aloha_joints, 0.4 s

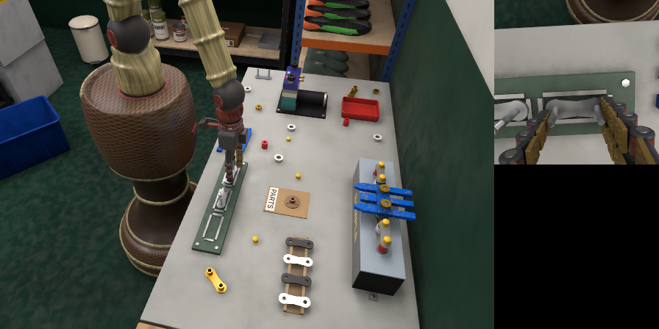R joints 34 8 43 104 0 25 -30, 400 -250 848, 0 0 -100, 7 100 0, 56. Torso joints 222. Base. Camera 562 -969 1623, -11 69 -72, 99 16 0
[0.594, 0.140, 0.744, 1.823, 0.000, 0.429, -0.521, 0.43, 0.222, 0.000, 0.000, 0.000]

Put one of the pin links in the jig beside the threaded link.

[0.593, 0.143, 0.746, 1.822, 0.002, 0.427, -0.521, 0.51, 0.222, 0.000, 0.000, 0.000]
